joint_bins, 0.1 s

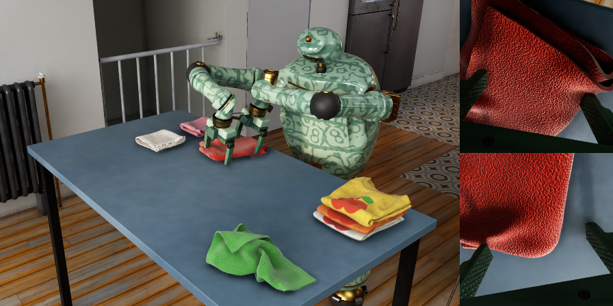R joints 126 37 -103 104 -121 118 38, 543 -201 829, -5 -21 -98, 20 96 -22, 108. L joints 123 -9 -92 100 -116 88 -106, 404 -168 832, 13 -24 -96, 22 95 -21, 108. Torso joints 120. Base. Camera 1841 858 1553, -73 -56 -40, -61 79 0

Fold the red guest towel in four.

130 128 128 128 129 129 127 251 129 128 129 127 130 129 127 250 128 128 128 128
